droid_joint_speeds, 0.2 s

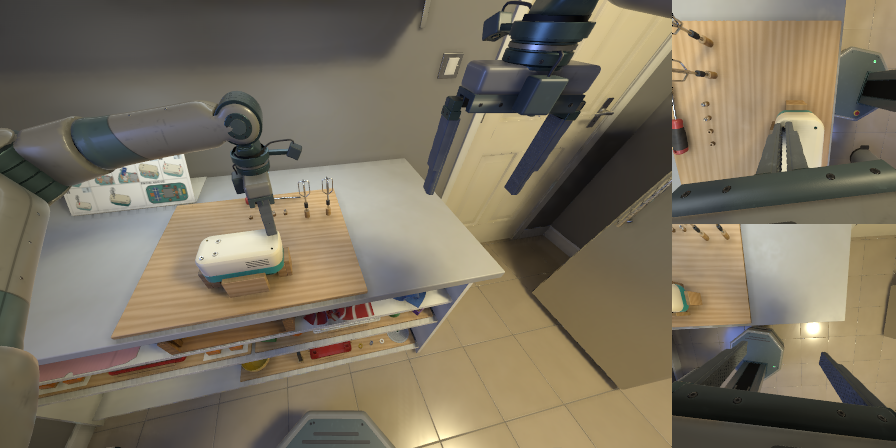R joints 126 47 -92 117 -56 101 -107, 452 -225 1193, 0 0 -100, 0 -100 0, 128. L joints 97 38 -85 115 99 -96 7, 534 162 1012, 0 0 -100, -94 -34 0, 7. Torso joints 671. Base. Camera 138 0 1401, 73 0 -69, 0 -100 0

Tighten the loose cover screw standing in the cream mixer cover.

[0.00, 0.00, 0.00, 0.00, 0.00, 0.00, 0.00, 0.00, -0.10, -0.01, 0.13, 0.00, -0.04, -0.10, -2.08, 1.00, 0.000, 0.000, 0.000, 0.00]
